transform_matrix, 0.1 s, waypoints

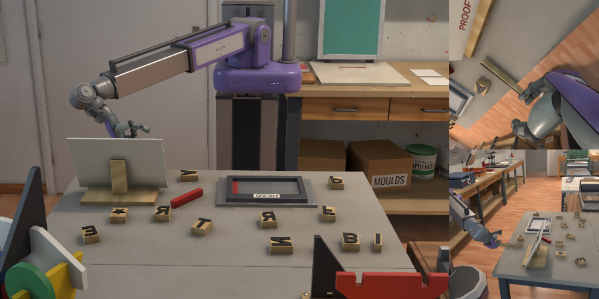R 658 -295 93, -4 99 -9, 1 -9 -100, 38, tips 15 21 122, 24 74 123, 7 74 123, -8 32 78, -18 32 70. Base. Camera 2327 57 673, -94 -6 -34, -6 100 0
matrix: 0.999 0.007 -0.041 0.658 0.042 -0.094 0.995 -0.295 0.003 -0.996 -0.094 0.093; gripper: 0.038; thumb: 0.015 0.021 0.122; index: 0.024 0.074 0.123; middle: 0.007 0.074 0.123; ring: -0.008 0.032 0.078; little: -0.018 0.032 0.070
base: 0.000 0.000 0.000

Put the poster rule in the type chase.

matrix: 0.999 0.012 -0.041 0.663 0.042 -0.239 0.970 -0.291 0.002 -0.971 -0.239 0.095; gripper: 0.029; thumb: 0.015 0.026 0.122; index: 0.024 0.068 0.123; middle: 0.007 0.069 0.123
